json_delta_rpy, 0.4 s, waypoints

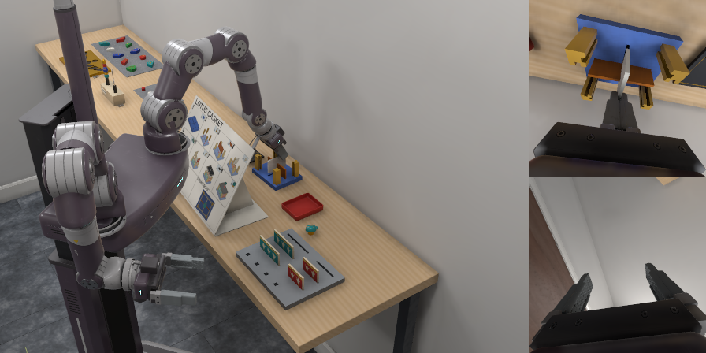R 369 -309 276, 97 24 -7, -24 97 5, 94. L 292 558 64, 29 41 -87, -81 59 1, 4. Base. Camera 864 -1217 1238, -28 78 -56, 95 32 -2

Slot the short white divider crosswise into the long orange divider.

{"right": {"position": {"x": 0.2, "y": 0.1, "z": 0.0}}, "left": {"position": {"x": -0.5, "y": -0.6, "z": -5.5}, "grip": 0.00}}
